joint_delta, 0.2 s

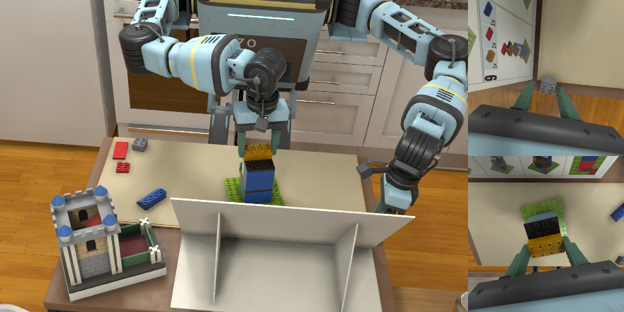R joints 118 7 -81 76 89 -99 56, 532 11 143, 1 0 -100, 23 -97 0, 62. L joints 120 39 -101 67 103 -74 -72, 638 288 50, 7 -17 -98, -99 13 -9, 44. Torso joints 403. Base. Camera 1503 -28 956, -76 -1 -65, -6 100 5

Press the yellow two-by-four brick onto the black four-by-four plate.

R498499499496501497498490 L502499501499500498500500 T499
